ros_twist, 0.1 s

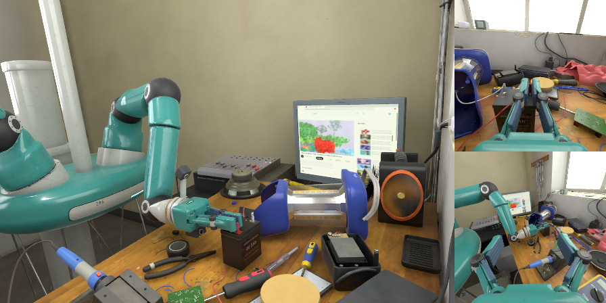R 420 -331 1024, 42 90 -7, 90 -43 -6, 96. L 654 -53 844, 99 -8 7, -8 -100 0, 6. Camera 954 -471 1101, -56 80 -23, 83 56 -9

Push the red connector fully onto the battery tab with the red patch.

right_twist: {linear: {x: 0.000, y: 0.000, z: 0.000}, angular: {x: 0.00, y: 0.00, z: 0.00}}
right_gripper: {position: 0.096}
left_twist: {linear: {x: 0.003, y: 0.000, z: -0.016}, angular: {x: 0.00, y: 0.00, z: 0.00}}
left_gripper: {position: 0.007}
